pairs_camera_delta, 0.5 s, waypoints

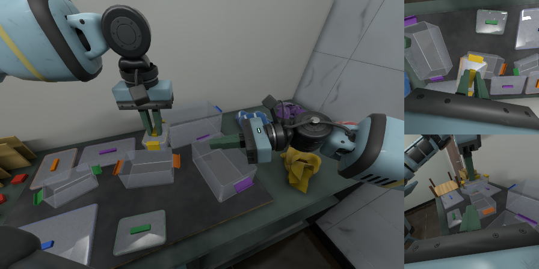R 32 23 374, -96 14 23, 9 -64 76, 0. L -121 -11 381, 0 77 64, -100 3 -4, 12. Base. Camera 484, 0 -76 -65

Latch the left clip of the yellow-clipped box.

R: position x=+0 y=+0 z=-1 grip=+1 | L: position x=+0 y=+0 z=-1 grip=-12 | base forward=-5 left=+2 turn_left=+0.0
